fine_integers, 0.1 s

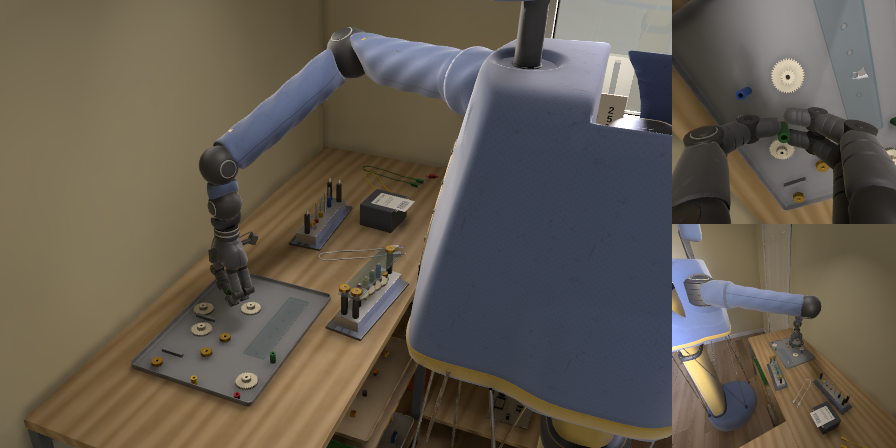R 720 -213 67, 1 1 -100, -87 50 0, 4, tips 0 -16 158, 15 9 159, -15 13 161. Base. Camera -69 1045 1127, 32 -80 -50, -93 -38 1
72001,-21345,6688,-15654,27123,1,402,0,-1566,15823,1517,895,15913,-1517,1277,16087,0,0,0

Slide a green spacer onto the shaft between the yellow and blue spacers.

71882,-24224,10364,-15681,27192,27,0,0,-1274,15677,1517,886,15903,-1517,870,15851,-2,-1,-4
